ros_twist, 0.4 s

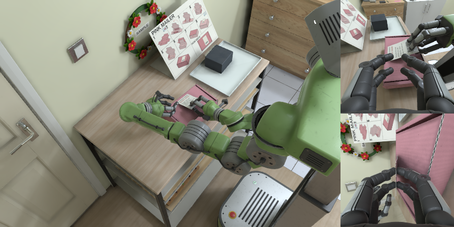R 507 1 115, 92 -12 -38, -38 1 -92, 0, tips 18 -7 144, 18 4 144, -18 3 144, -18 -9 144. L 579 82 144, -19 -83 -53, -97 24 -3, 16, tips 18 16 147, 18 -16 147, -18 -16 146, -18 16 147. Base. Camera -11 673 1265, 41 -40 -82, -77 -64 -8

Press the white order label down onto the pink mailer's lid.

right_twist: {linear: {x: -0.003, y: 0.001, z: -0.026}, angular: {x: 0.10, y: 0.68, z: 0.00}}
right_gripper: {position: 0.000}
right_thumb: {thumb_x: 0.000, thumb_y: 0.000, thumb_z: 0.000}
right_index: {index_x: 0.000, index_y: 0.000, index_z: 0.000}
right_middle: {middle_x: 0.000, middle_y: 0.000, middle_z: 0.000}
right_ring: {ring_x: 0.000, ring_y: 0.000, ring_z: 0.000}
left_twist: {linear: {x: 0.012, y: -0.163, z: -0.048}, angular: {x: 0.02, y: 0.00, z: -0.21}}
left_gripper: {position: 0.016}
left_thumb: {thumb_x: 0.000, thumb_y: 0.000, thumb_z: 0.000}
left_index: {index_x: 0.000, index_y: 0.000, index_z: 0.000}
left_middle: {middle_x: 0.000, middle_y: 0.000, middle_z: 0.000}
left_ring: {ring_x: 0.000, ring_y: 0.000, ring_z: 0.000}
cmd_vel: {linear: {x: 0.000, y: 0.000}, angular: {z: 0.000}}
